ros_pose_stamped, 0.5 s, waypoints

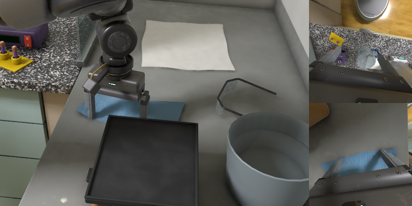R 325 -599 14, 0 0 -100, 12 99 0, 110. L 449 -85 272, 0 0 -100, 0 100 0, 110. Camera -335 -761 557, 80 10 -59, 16 -99 5
right_pose: {position: {x: 0.3250, y: -0.5986, z: 0.0135}, orientation: {x: 0.063, y: 0.998, z: 0.000, w: 0.001}}
right_gripper: {position: 0.1099}
left_pose: {position: {x: 0.4486, y: -0.0847, z: 0.2720}, orientation: {x: 0.000, y: -1.000, z: 0.000, w: 0.000}}
left_gripper: {position: 0.1100}

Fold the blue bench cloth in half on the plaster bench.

right_pose: {position: {x: 0.3160, y: -0.5464, z: 0.0102}, orientation: {x: -0.028, y: 1.000, z: 0.001, w: 0.000}}
right_gripper: {position: 0.1100}
left_pose: {position: {x: 0.4492, y: -0.0852, z: 0.2719}, orientation: {x: 0.000, y: -1.000, z: 0.000, w: 0.001}}
